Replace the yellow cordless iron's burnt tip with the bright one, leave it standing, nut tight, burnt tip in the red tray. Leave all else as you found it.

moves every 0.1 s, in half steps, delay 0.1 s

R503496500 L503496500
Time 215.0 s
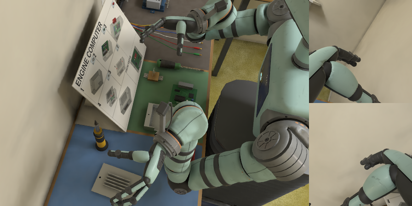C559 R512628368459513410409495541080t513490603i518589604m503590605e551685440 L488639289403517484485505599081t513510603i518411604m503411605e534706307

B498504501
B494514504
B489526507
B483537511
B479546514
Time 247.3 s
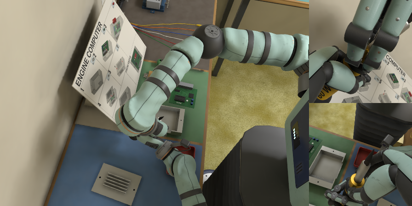C559 R509685342477582552585544469027t512520604i517561605m503559605e545634378 L502694353479487597596515523000t511461601i517465603m503463602e559704249

hold
R503498500498504501500
R501498502490520503500t500500501
R501496502482542506500
R501494504470566510500
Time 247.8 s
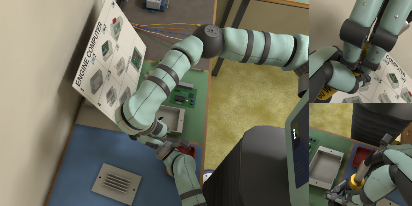C559 R509685341480584551582543462037t512514604i517564605m503564605e545634380 L502694353479487597596515523000t511461601i517465603m503463602e559704249

R499496506460584513500
R499496508456594515500
R500494507456596515500
R500494507456596515500
R502496506455596516500
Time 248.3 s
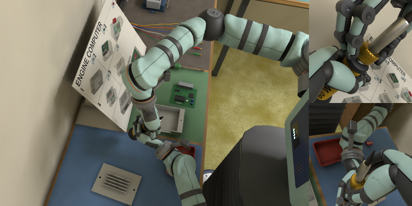C559 R509685342500597526522525406036t512515605i517564605m503564605e552641404 L502694353479487597596515522000t511461601i517465603m503463602e559704249

R505496506455596516500
R505498506458592514500e568538572
R505498504462580513500
R506498501467568512500
R507500500470562510500
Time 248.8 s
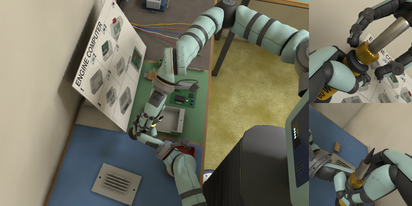C559 R509685343492599488439485422036t512515605i517564605m503564605e569650425 L502694353480487597596515522000t511461601i517465603m503463602e559704249

R504498499473560510500t500502500i500498500m500498500
R504498499473562510500t500505499e521578492
R506500498468568511500t500502500
R506500498465578513500
R506498498464586515500t500502500i501498500m500497500
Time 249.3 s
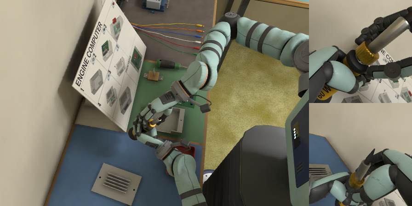C559 R510686342470591472410463478032t513518604i517562605m503562605e577668426 L502694353479487597596515522000t511461601i517465602m503463602e559704249

R505498496462588516500t500505500i501495500m500495500
R505500496464584515500m500495500
R506502495470572510500t500505500i500495500m500495500
R505502494478554507500t500501500i500499500m500499500e514556398
R504500495489530506500t501505498i499497499m500499499
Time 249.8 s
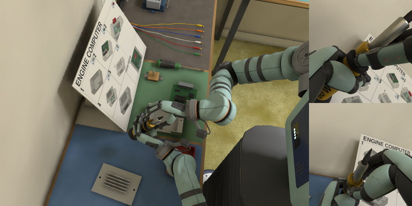C559 R510685343439576478429460558023t512521605i518558605m503557605e581700397 L502694353479487597596515522000t511461601i517465602m503463602e559704249

R502498499500508503500t502510497i499494498m500498498
R500498500510482497500t502511497
R498496501520456493500t501505499i500497499m500499500
R500496503530434490500t500506499i500496499e476418622
R500496503538420487500t500507498i500495499
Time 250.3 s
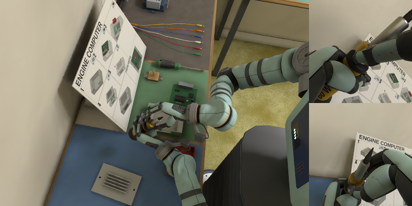C559 R510685342439576478428458555020t513523604i517557605m503555604e581699398 L502694353479487597596515523000t511461601i517465602m503463602e559704249

R498494501539414486500t500509498i500494499m501498500
R497494500539412486500t500510497i500493498m501498499
R499494498536418485500i500492498m500497499
R499494498532426486500t500511497i499491498m500496499
R498494497529434489500
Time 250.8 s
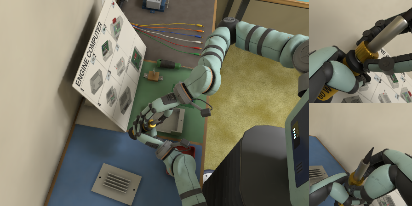C559 R510686342471592473411464473019t513524604i518557605m504556604e576666426 L502694353479486597596515523000t511461601i517465602m503463602e559704249

R499494496527438490500
R499496496527440490500
R498496497527438490500
R499496496533426488500
R501496492539414486500
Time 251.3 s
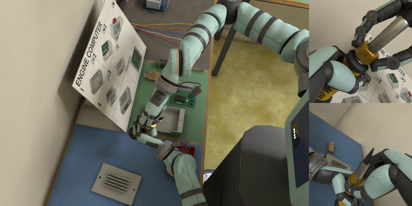C559 R509685342493599489442486420019t512524604i517557605m503555605e568647426 L502694353479486597596515523000t511461601i517465602m503463602e559704249

R503498490541406485500
R503498490544404485500
R506498491544402485500
R508500491545402484500
R507500492545404487500
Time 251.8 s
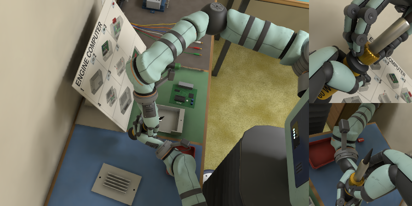C559 R509685342500596527526526407019t512524604i517556605m503555605e551638403 L502694353479486597596515523000t511461601i517465602m503463602e559704249

R508500494543408488500t501509498i500494498
R508500497537424490500t500503500i500498500m500499500 Lt515470479i497526480
R507498500527446493500t500500499i500501500m500501500
R506498501515472496500t500500499i500502500m500502500
Rt500499500i500503500m500503500
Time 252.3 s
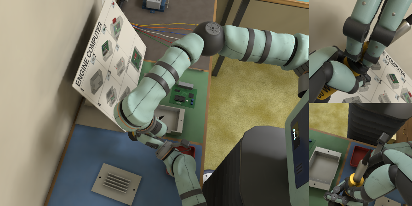C559 R509685341479583551583543465021t512522604i517556605m503555605e545632379 L502694353479486597596515523000t512461601i517465603m503463602e559704249

Rt500499500i500503500m500503500
R504498502500500500500t500495500i500506500m500506500
Rt501493500m500506500
hold
R503496500498502501500t501497500
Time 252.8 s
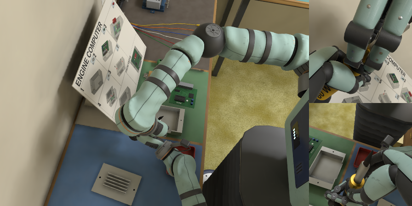C559 R510685342477582552585543469032t512517604i517562605m503561605e545632378 L502694353479487597596515523000t512461601i517465603m503463602e559704249

R501496502490520503500
R500496503479542505500
R499496506467566509500
R499496506460586513500m500501501
R500496507457596512500
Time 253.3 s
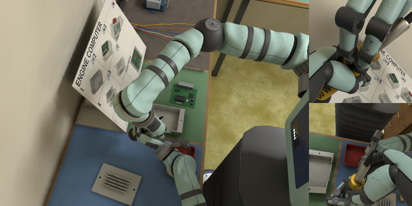C559 R509685342489589545568540439037t512514604i517564605m503563605e546634387 L502694353479487597596515523000t512461601i517465603m503463602e559704249

R500496507455598513500
R500494507454600515500
R503496508454600515500
R505496506456596515500
R504498505458592514500
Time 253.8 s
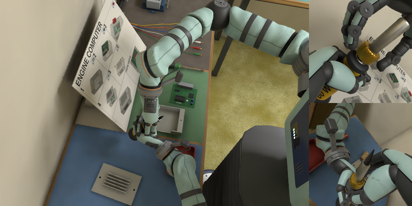C559 R509685342501600507483507402037t512514604i517564605m503565606e559643416 L502694353480487597596515522000t512461601i517465603m503463602e559704249

R505498504464578512500
R507498500470564510500
R506500498472558509500e531546519
R506500498472558509500t500502501i500499501m500497500
R506498501472562509500t500503500i500499500m500498499
